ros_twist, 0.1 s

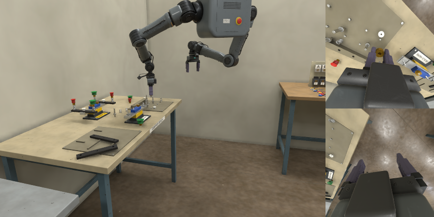R 457 -77 271, 0 0 -100, 0 -100 0, 94. L 423 333 127, 0 -1 -100, -93 38 -1, 25. Base. Camera -1309 1064 544, 87 -41 -28, -44 -90 -3

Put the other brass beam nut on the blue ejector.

right_twist: {linear: {x: 0.000, y: 0.000, z: 0.000}, angular: {x: 0.00, y: 0.00, z: 0.00}}
right_gripper: {position: 0.094}
left_twist: {linear: {x: 0.056, y: 0.032, z: 0.066}, angular: {x: 0.00, y: 0.00, z: 0.55}}
left_gripper: {position: 0.012}
cmd_vel: {linear: {x: 0.000, y: 0.000}, angular: {z: 0.00}}
